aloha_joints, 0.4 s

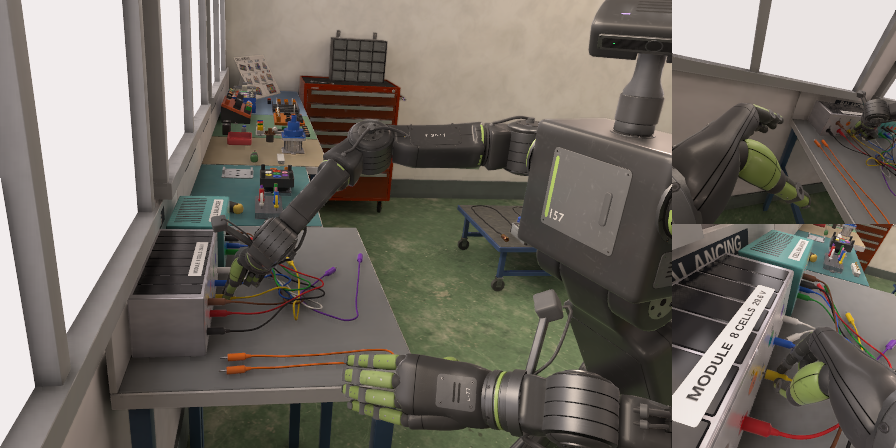R joints 88 26 -120 61 -117 83 -18, 629 -356 44, 42 -14 -90, -32 -95 0, 0, tips 13 38 124, 16 57 126, 7 45 62, -10 43 56, -22 42 51. L joints 32 50 -27 99 102 -42 14, 526 162 191, -2 -85 -53, -96 17 -23, 96, tips 15 12 123, 21 -106 124, 4 -106 125, -13 -107 122, -28 -104 102. Torso joints 456. Base. Camera 833 653 602, -37 -86 -36, -92 38 6
[0.552, 0.874, -0.469, 1.728, 1.777, -0.742, 0.240, 1.00, 0.015, 0.012, 0.123, 0.021, -0.106, 0.124, 0.004, -0.106, 0.125, -0.013, -0.107, 0.122, -0.028, -0.104, 0.102, 1.540, 0.459, -2.103, 1.060, -2.041, 1.442, -0.313, 0.00, 0.013, 0.038, 0.124, 0.016, 0.057, 0.126, 0.007, 0.045, 0.062, -0.010, 0.043, 0.056, -0.022, 0.042, 0.051, 0.456, 0.000, 0.000, 0.000]

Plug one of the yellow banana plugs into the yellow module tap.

[0.550, 0.876, -0.468, 1.732, 1.778, -0.740, 0.241, 1.00, 0.015, 0.012, 0.123, 0.021, -0.106, 0.124, 0.004, -0.106, 0.125, -0.013, -0.107, 0.122, -0.028, -0.104, 0.102, 1.549, 0.487, -2.112, 1.130, -2.061, 1.438, -0.286, 0.04, 0.014, 0.033, 0.124, 0.019, 0.062, 0.126, 0.007, 0.045, 0.062, -0.011, 0.043, 0.056, -0.021, 0.041, 0.052, 0.456, 0.000, 0.000, 0.000]
